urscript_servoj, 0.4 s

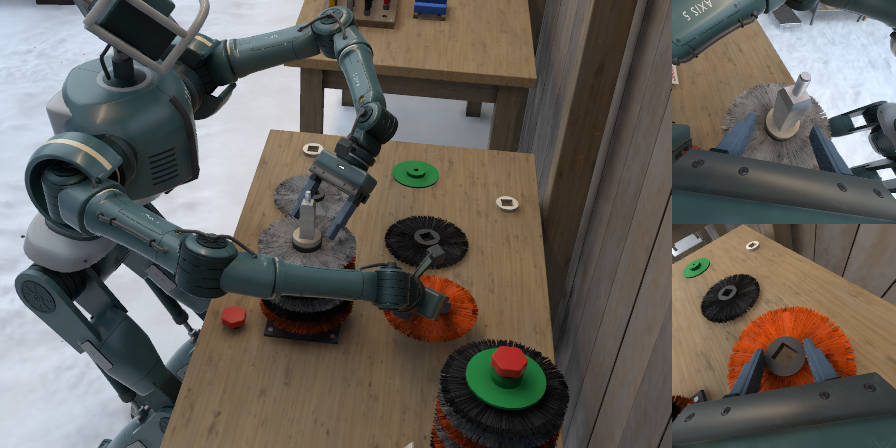R joints 92 21 -110 53 -32 46 -67, 651 -43 828, 21 72 -67, 96 -28 -1, 53. L joints 111 21 -108 86 -24 57 -69, 430 -69 965, -30 -69 -66, -92 38 2, 74. Torso joints 262. Base. Camera 849 -1239 1932, -24 75 -62, 94 33 3
servoj([1.5973, 0.3654, -1.9207, 0.9305, -0.5527, 0.8052, -1.1649]) # right
rq_move(132) # right
servoj([1.9343, 0.3740, -1.8790, 1.5045, -0.4272, 1.0017, -1.1985]) # left
rq_move(84) # left
set_torso([0.262])
set_base([0.000, 0.000, 0.0000])

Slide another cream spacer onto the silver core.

servoj([1.8296, 0.4548, -1.9480, 1.1229, -0.5914, 0.8314, -0.9414]) # right
rq_move(154) # right
servoj([1.9392, 0.5634, -1.8664, 1.4685, -0.4388, 1.2022, -1.2894]) # left
